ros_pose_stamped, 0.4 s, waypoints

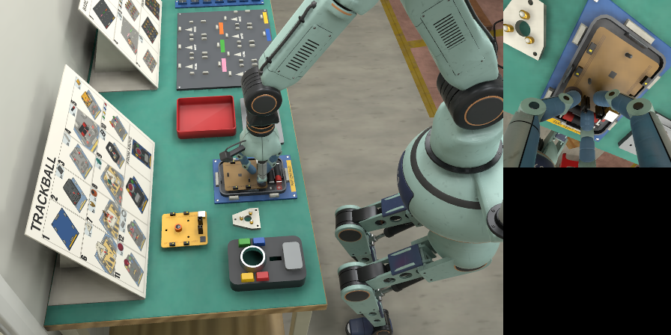R 395 62 39, -1 0 -100, 14 -99 0, 19, tips 0 -18 147, 15 9 146, -15 9 146. Base. Camera 385 809 972, 3 -63 -78, -100 -5 1
pose: {position: {x: 0.3953, y: 0.0619, z: 0.0394}, orientation: {x: 0.997, y: 0.072, z: -0.004, w: 0.001}}
gripper: {position: 0.0189}
thumb: {thumb_x: 0.0000, thumb_y: -0.0176, thumb_z: 0.1468}
index: {index_x: 0.0149, index_y: 0.0087, index_z: 0.1462}
middle: {middle_x: -0.0151, middle_y: 0.0089, middle_z: 0.1461}
base: {forward: 0.0000, left: 0.0000, turn_left: 0.000}

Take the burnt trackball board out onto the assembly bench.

pose: {position: {x: 0.3949, y: 0.0618, z: 0.0398}, orientation: {x: 0.997, y: 0.072, z: -0.003, w: 0.001}}
gripper: {position: 0.0100}
thumb: {thumb_x: 0.0000, thumb_y: -0.0126, thumb_z: 0.1468}
index: {index_x: 0.0109, index_y: 0.0067, index_z: 0.1472}
middle: {middle_x: -0.0121, middle_y: 0.0069, middle_z: 0.1471}
base: {forward: -0.0007, left: -0.0002, turn_left: 0.000}
